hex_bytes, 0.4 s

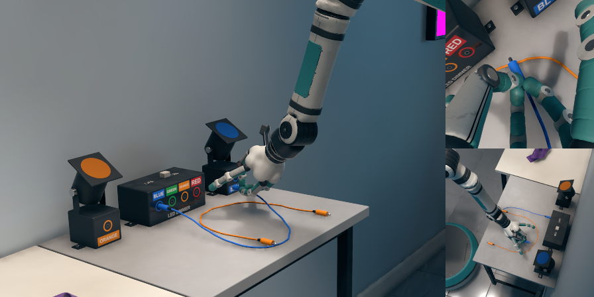R 38 486 1634, -50 67 55, 53 74 -43, 3, tips 0 -6 143, 89 -29 145, 9 7 144, -9 7 144, -89 -29 145. Base. Camera 1399, -1 23 97, 100 3 0

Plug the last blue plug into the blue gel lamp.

BFA80D82787F838670FFF800800800800800800800800800800800800800800800800800800
